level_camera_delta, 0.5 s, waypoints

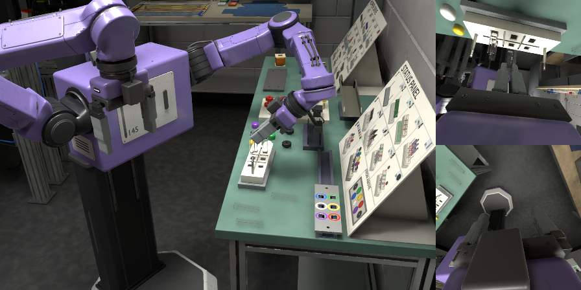R -185 391 745, 0 100 0, -67 0 -74, 94. L 82 566 1047, -69 70 17, -24 0 -97, 10. Camera 672, -2 49 87, 100 4 0

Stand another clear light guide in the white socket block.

R499500500 L500514500500500499490
